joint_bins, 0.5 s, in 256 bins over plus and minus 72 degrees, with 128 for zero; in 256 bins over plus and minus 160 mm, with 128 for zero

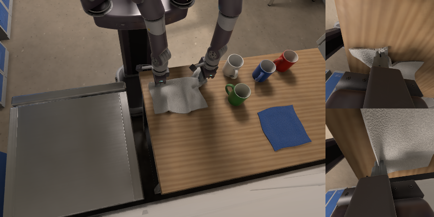R joints -36 46 18 101 -2 15 -52, 368 30 52, 0 -1 -100, 100 0 0, 3. L joints 14 35 32 106 25 9 51, 375 254 52, 1 -7 -100, 100 0 1, 3. Torso joints 804. Camera 875 -119 987, -37 14 -92, 20 98 7

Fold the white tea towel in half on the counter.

128 127 128 129 129 128 127 96 128 128 126 130 124 128 131 93 128
